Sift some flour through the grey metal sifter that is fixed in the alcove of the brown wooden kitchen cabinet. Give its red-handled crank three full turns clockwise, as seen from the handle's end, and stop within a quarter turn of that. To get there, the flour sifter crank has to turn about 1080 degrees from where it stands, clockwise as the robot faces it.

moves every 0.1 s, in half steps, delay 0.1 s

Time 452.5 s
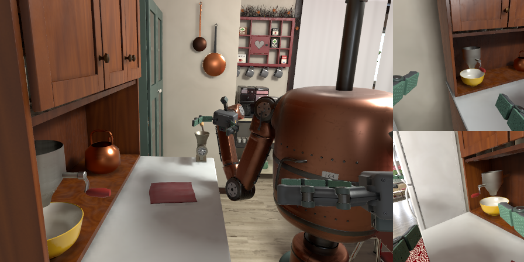C515 R512564515452507413412489547138e549637534 L532548352406513530533533588138e631610374

hold
R500496500 L500494500e506494496
R500486500e494484496 L502484500e518482490
R502470502e486466490 L502468500e530462486
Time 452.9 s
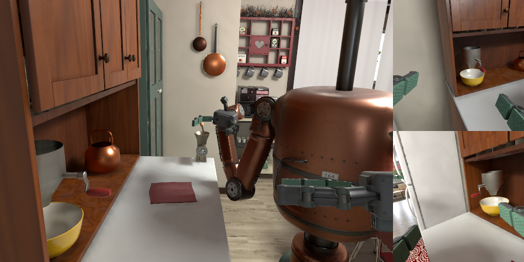C515 R512564515452507413412489547138e549637534 L532548352406513530533533588138e631610374

R502452502e482450490 L502450502e536444484
R502436502e484438500 L502436502e538428480
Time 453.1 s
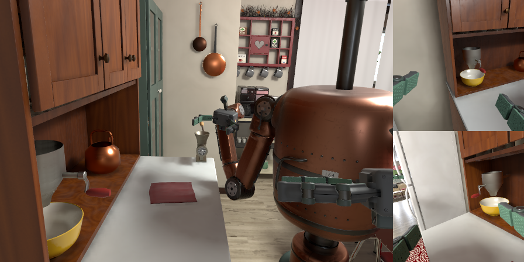C515 R512562515452507413412489547138e549635534 L532546352406513530533533588138e632608373

R500426502e486434510 L502426502e534420480
R502428500e494434508 L500430500e530422484
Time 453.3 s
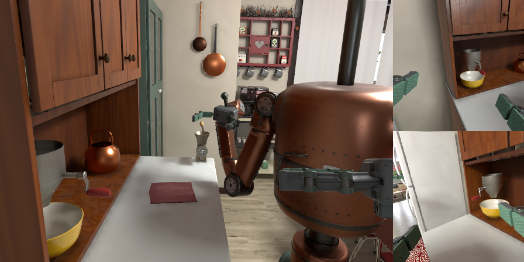C515 R512558515452507413413489547138e547631533 L533541353406513530533533588138e635603372

R502432500e498436506 L500432500e526424488
R502436500e504438500 L500438500e524428492
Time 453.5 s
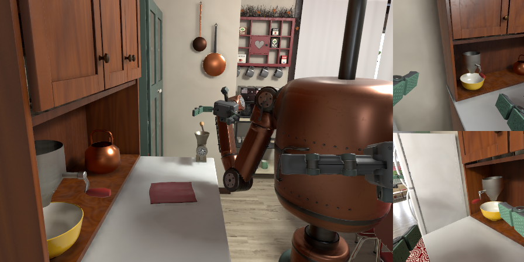C515 R512552515452507413412489547138e546625535 L533536353406513530533533588138e637596370

R500436502e504438500 L500438500e524428492
R500438502e506438494 L500440500e522430494
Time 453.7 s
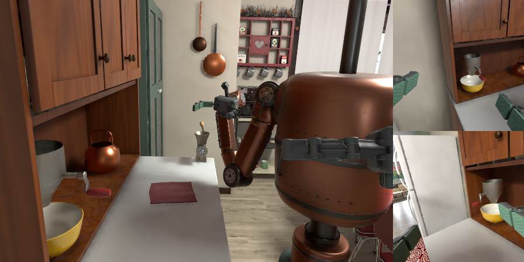C515 R512547515452507413412489547138e546620535 L533531353406513530533533588138e639591369

R500436502498500500500e504436496 L500436500e522428492
R502438502e504438494 L500440500e522430492
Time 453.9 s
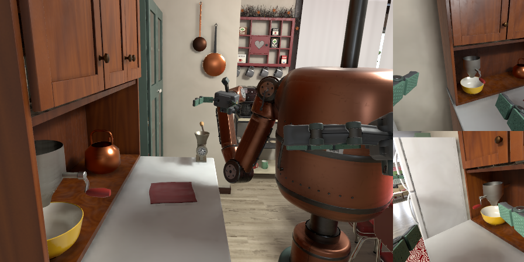C515 R512542515452507413412489547138e546616535 L532526353406513530533533588138e641585369

R502438502e502440496 L500440500e522430492
R502440502e504440494 L500444498e524432492
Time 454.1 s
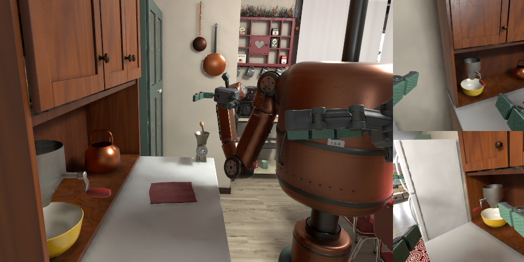C515 R512537515452507412412490547138e547611535 L532521353406513530533533588138e643580368

R502448502e512442484 L500452498e528434494
R502462502500500502500e512456484 L500466500e530448494
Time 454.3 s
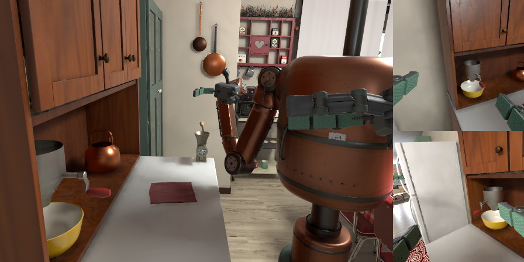C515 R513533515452506412412490547138e547606534 L532517353406513530533533588138e644575367

R502480500e508474486 L500482500e524468494
L502494500
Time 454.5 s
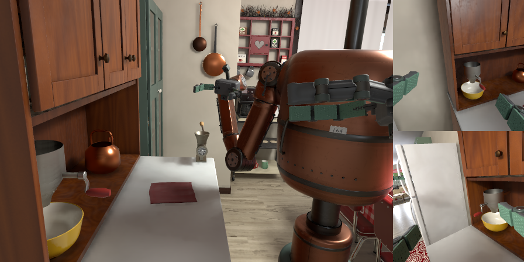C515 R513529516452506412412490547138e548602533 L532514352406513530533533588138e646570367

hold
hold
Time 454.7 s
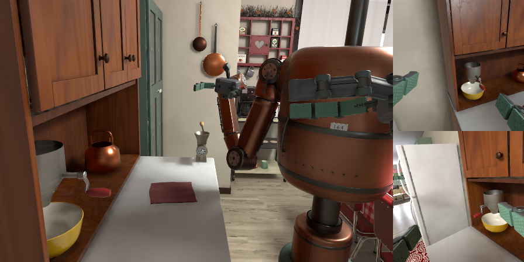C515 R513528515452506412413489547138e548601532 L532513352406513530533533588138e648568366

hold
hold
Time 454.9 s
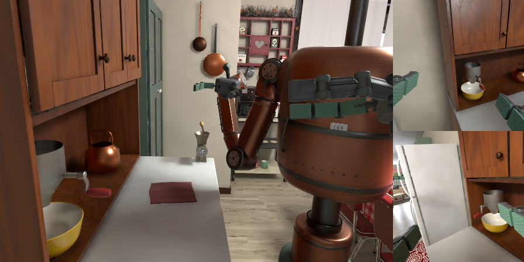C515 R513528515452506413413489547138e548601532 L532513352406513530533533588138e648568366

hold
R492480502504500492496
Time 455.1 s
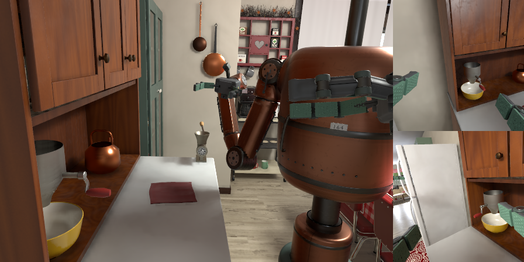C515 R513528515452506412413489547138e548601532 L533513352406513530533533588138e648568366

R482460502508500486490
R468438502514500476500e438448669
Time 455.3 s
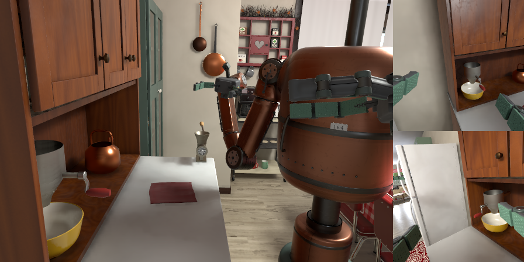C515 R512527515452507413412490547136e548601533 L533513352406513530533533588138e648568366

R458426496518502470487e442420717
R448426484522504464500e450386744
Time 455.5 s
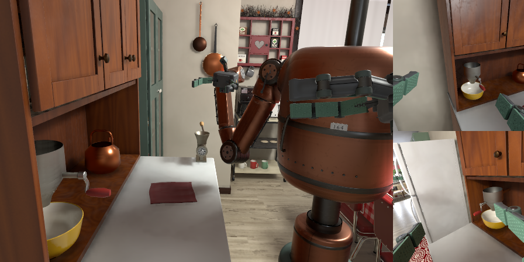C515 R510523516453514413412494547127e542598543 L532513352406513530533533588138e648568366

R444432471524506462487e450354736
R436448453526508460500e436336695
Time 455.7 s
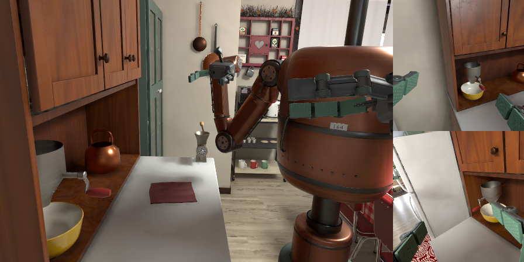C515 R506517515454524414412499547120e538590562 L532513353406513530533533588138e648568366

R431466439528512460486e419330641
R425488425528516462500
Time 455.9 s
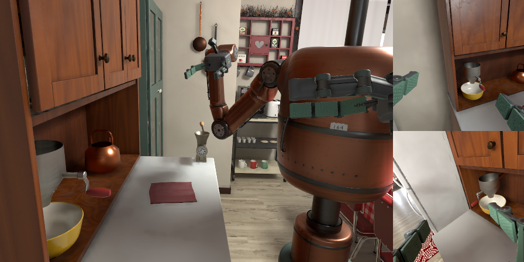C515 R501513512456535417413505549110e534578579 L533513353406513530533533588138e648568366

R423508413530518464487
R423528403528522466500
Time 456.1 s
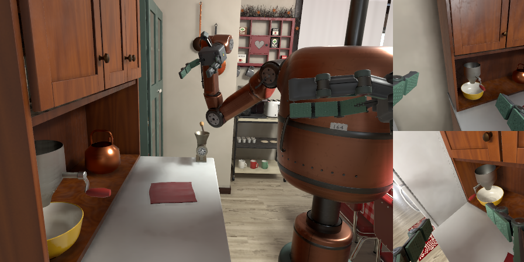C515 R496512506457546422416511553102e527565588 L532513352406513530533533588138e648568366

R423544395528524468488
R425558391526526472500
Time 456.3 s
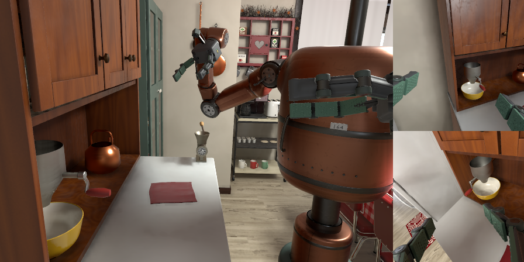C515 R490514498458556428420514558094e520553591 L532513352406513530533533588138e648568366

R427568391524528476489
R431574393520528480500
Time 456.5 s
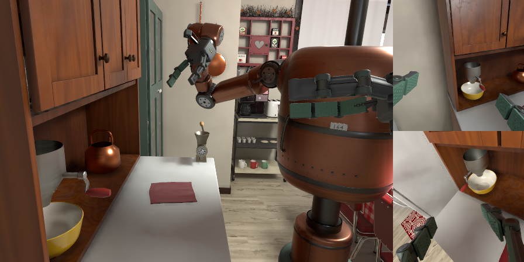C515 R484518490459564435425516564087e513542592 L532513352406513530533533588138e648568366

R433578395518528482490
R439578401516528484500
